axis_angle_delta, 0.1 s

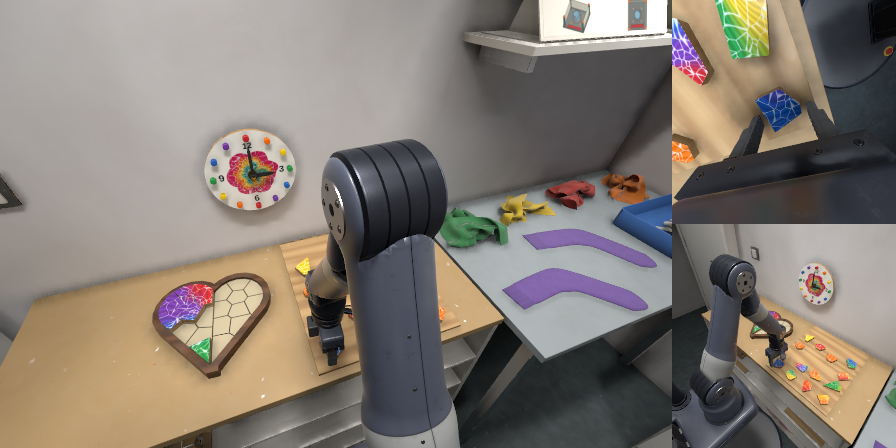R 384 13 30, -1 0 -100, -99 12 1, 63. Base. Camera 22 125 709, 73 -26 -63, -34 -94 0

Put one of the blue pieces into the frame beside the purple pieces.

position: 0.1 0.1 0.1; gripper: 2.3
base: 0.0 0.0 0.0
